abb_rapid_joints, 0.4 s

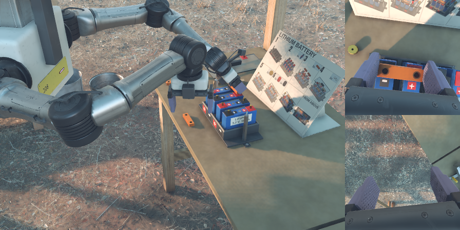R joints 100 31 -84 82 -83 98 -41, 597 -154 1218, 5 6 -100, 100 6 5, 94. L joints 90 41 -112 77 -126 59 85, 698 362 991, 52 31 -79, 51 -86 0, 79. Torso joints 399. Base. Camera 754 -1055 1843, -19 79 -58, 98 21 -3
T_ROB_R: MoveAbsJ [100.1,30.7,-84.2,82.4,-83.0,97.6,-40.7], vmax, fine, tool0;
T_ROB_R: g_MoveTo 94.0;
T_ROB_L: MoveAbsJ [89.9,41.2,-111.8,77.5,-125.7,58.6,84.5], vmax, fine, tool0;
T_ROB_L: g_MoveTo 78.8;
Set_torso [398.9];
Set_base [0.0,0.0,0.0];

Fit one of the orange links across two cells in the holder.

T_ROB_L: MoveAbsJ [89.1,41.0,-111.9,77.1,-126.2,58.2,84.9], vmax, fine, tool0;
T_ROB_L: g_MoveTo 68.8;
Set_base [0.1,-0.2,0.0];
